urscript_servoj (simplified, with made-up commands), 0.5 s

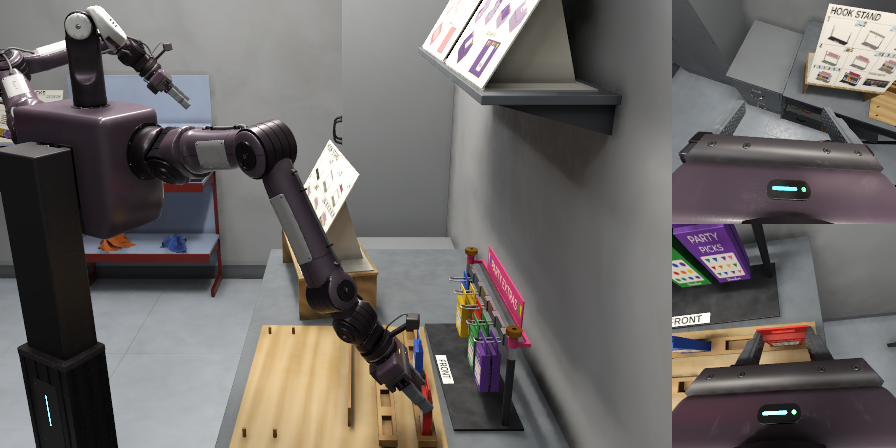R joints 41 111 -127 81 20 -6 141, 90 -804 91, 31 -56 -77, -88 -48 0, 57. L joints 143 58 -122 96 -53 31 97, 586 220 510, 48 -50 -72, -72 -69 0, 110. Torso joints 850. Base. Camera -929 -1208 827, 81 48 -33, 51 -86 0
right: servoj([0.7192, 1.9342, -2.2123, 1.4157, 0.3515, -0.1073, 2.4553])
right: rq_move(123)
left: servoj([2.4978, 1.0186, -2.1207, 1.6818, -0.9330, 0.5483, 1.6902])
left: rq_move(0)
set_torso([0.850])
set_base([0.000, 0.000, 0.0000])

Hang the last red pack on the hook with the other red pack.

right: servoj([0.6709, 2.0394, -2.0216, 1.5214, 0.2150, -0.0978, 2.4028])
right: rq_move(130)
left: servoj([2.4966, 1.0170, -2.1208, 1.6800, -0.9320, 0.5487, 1.6903])
set_base([0.000, 0.000, 0.0004])
